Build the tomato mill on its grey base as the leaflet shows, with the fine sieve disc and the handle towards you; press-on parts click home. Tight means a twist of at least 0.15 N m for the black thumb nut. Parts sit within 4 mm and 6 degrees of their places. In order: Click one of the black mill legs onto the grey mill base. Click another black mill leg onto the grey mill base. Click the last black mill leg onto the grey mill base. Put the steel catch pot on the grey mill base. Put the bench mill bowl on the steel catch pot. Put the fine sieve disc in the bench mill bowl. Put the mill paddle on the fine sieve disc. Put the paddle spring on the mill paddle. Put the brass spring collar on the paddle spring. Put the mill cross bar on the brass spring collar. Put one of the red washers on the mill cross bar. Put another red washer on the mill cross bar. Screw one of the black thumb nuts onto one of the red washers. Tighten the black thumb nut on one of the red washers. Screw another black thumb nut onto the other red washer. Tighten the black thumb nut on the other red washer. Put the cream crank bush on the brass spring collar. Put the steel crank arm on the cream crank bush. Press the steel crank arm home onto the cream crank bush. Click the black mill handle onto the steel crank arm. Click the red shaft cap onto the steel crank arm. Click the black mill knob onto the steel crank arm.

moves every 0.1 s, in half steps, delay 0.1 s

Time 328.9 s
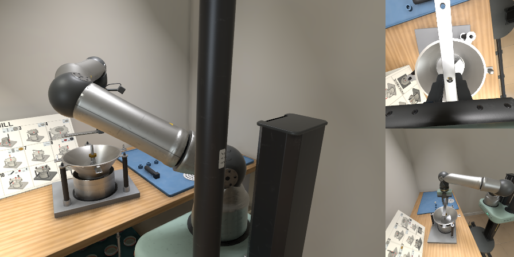C517 R411578481500600500549500413022e433528393

R483536494
R497520499
R500506500
hold
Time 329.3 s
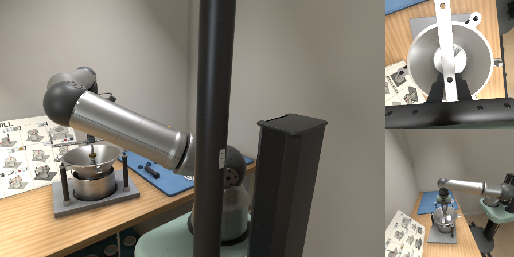C517 R407585479500600500549500413022e433531392

hold
hold
R502504499
R502508499
R500510500
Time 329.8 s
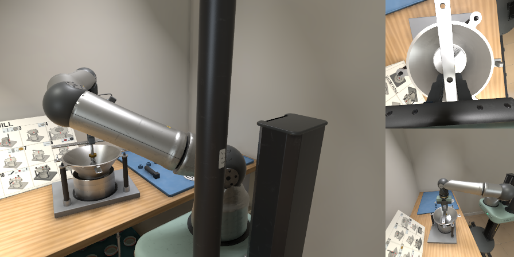C517 R407586479500600500549500413022e432531392

R500510500
R500508500
R500508500
R500510500
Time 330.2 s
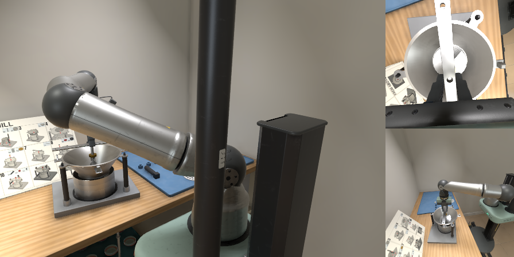C517 R407588479500600500549500413022e432532392

R500510500
R500508500
R500508500
R500510500e495512498
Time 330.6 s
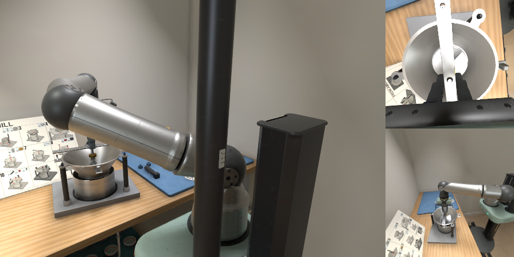C517 R407591479500600500549500413022e432532392

R500510500
R500510500
R502508499
R500510500
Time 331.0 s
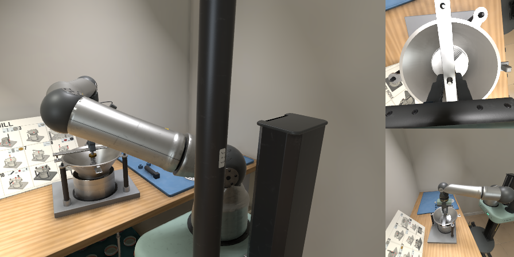C517 R407593479500600500549500413022e431534392

R500510500
R500510500
R500510500
R500510500
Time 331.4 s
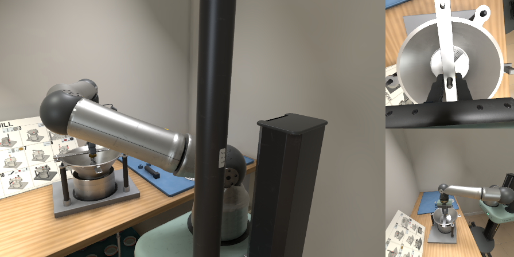C517 R407596479500600500549500413022e431535391

R500508500
R500504500
hold
hold
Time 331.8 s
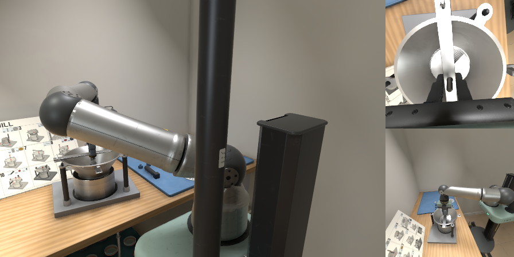C517 R407597479500600500549500413022e430536391

R500500500500502500513
hold
R500500500500500500500
hold
hold
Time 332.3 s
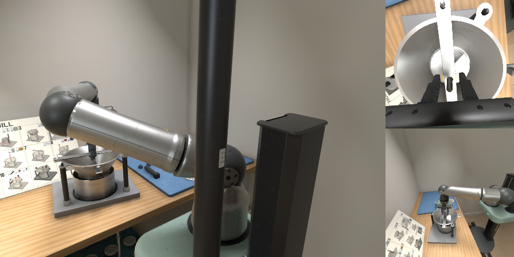C517 R407597479500600500548500412035e430536391

hold
R500476500
R502450503
R511432512500498500500e510474510
R526426522500494500500e513470518
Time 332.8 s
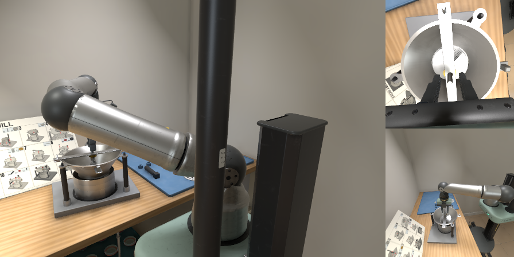C517 R408587480500600500549500413035e432532393

R545442539500490500500e514468533
R564466556500486500497e512474546
R572492567500484500500e510482554
R576512569500484500500e508490560
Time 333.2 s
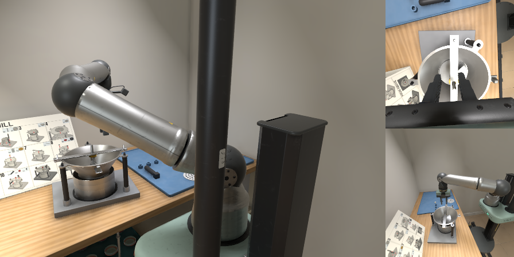C517 R421579491500600500557500418032e435526402

R575524568500484500500e508498560
R574532566500484500500e507504561
R573536564500486500500e508506562
R572540563500486500500e510508563
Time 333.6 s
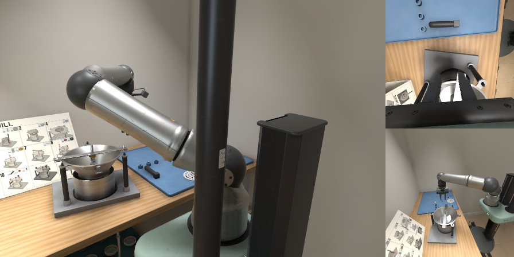C517 R438586506500600500567500426032e437526416

R572542563502484499500e514510566
R570542563502484499500e515514567
R570542563500486500500e519518570
R570542563500486500500e523520572
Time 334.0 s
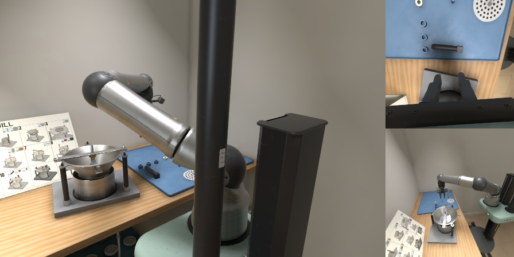C517 R454595521500600500575500434032e440529432

R572542563500486500500e527520572
R572542563501486502500e530524573
R570544563503484501500
R570544563502484499500
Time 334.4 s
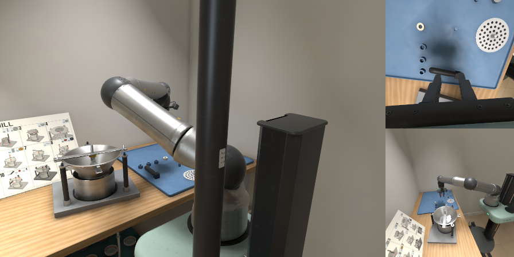C517 R470605535500600500583500444032e447534448

R572542563500486500500
R572542563500486500500e548534572
R570542563502484499500e550540568
R570544562502484499500e555538565
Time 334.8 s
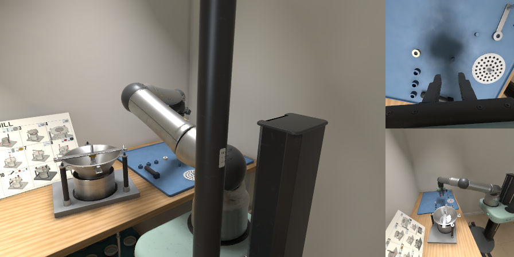C517 R486615549501600500589499454032e458542464

R569540560501486502500e561538562
R565536558501488502500
R548530544500490500500
R532520528502492499500
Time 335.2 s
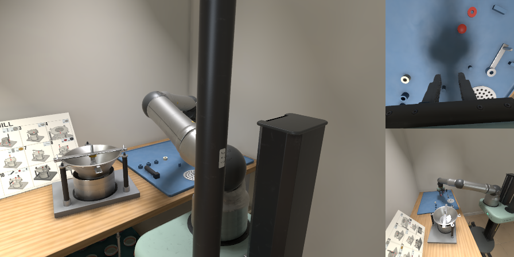C517 R500623561500600499593499463032e472549477

R514510513
R505502504
hold
hold
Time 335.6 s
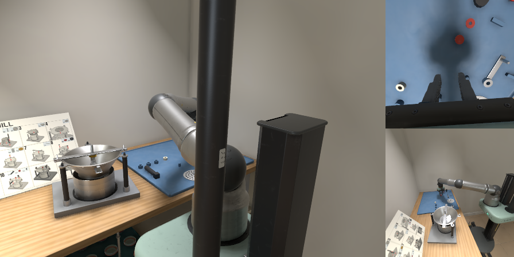C517 R502624563500600500593500464032e474550478

B500499500
B500491500
B500476500
B500460500
B500451500
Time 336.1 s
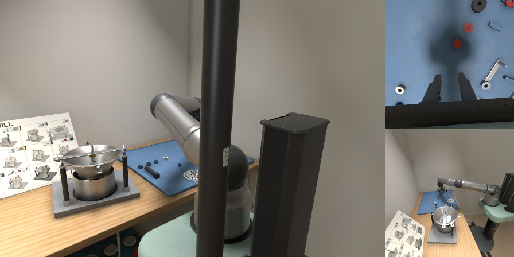C517 R507624567501600500593500464032e481550485

B500451500
B500459500
R497500499 B500473501
B500490501
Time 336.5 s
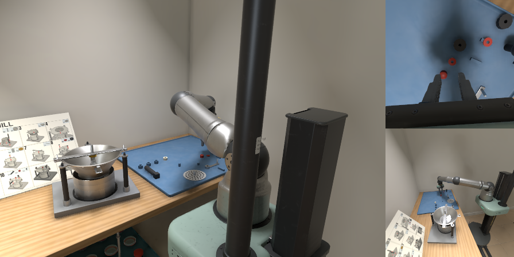C517 R523624581500600500593500464032e495550497

hold
hold
hold
hold
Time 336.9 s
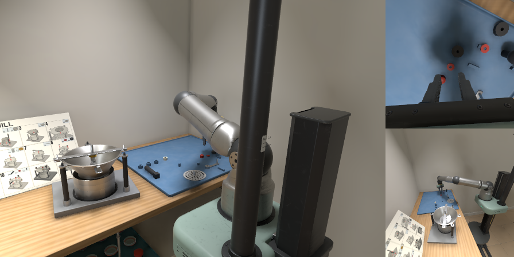C517 R523624581500600500593500464032e495550496

hold
R503508501
R503520501
R503538501
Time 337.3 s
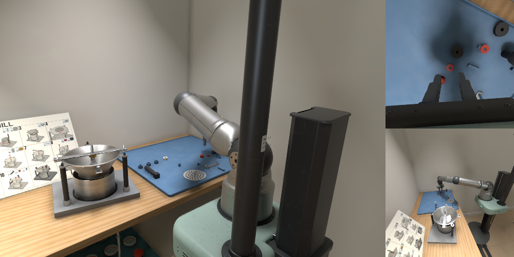C517 R523626581500600500593500464032e495551497

R503552501
R503550501
R500540500
R500528500
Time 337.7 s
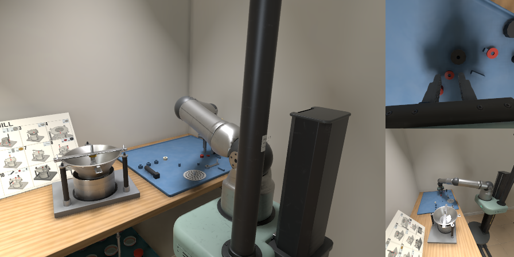C517 R524637581500600500593500464032e496556498

R499522498
hold
R500504500
R500504500500500500497e498508501
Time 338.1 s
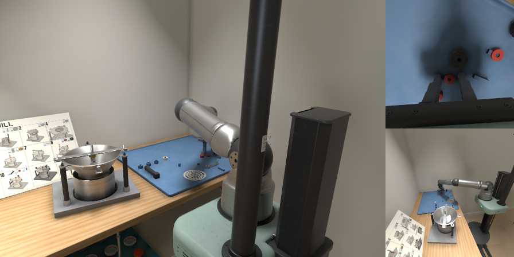C517 R524639581500600500593500464032e496557498

Re497506499
hold
R500504500500500500497
hold
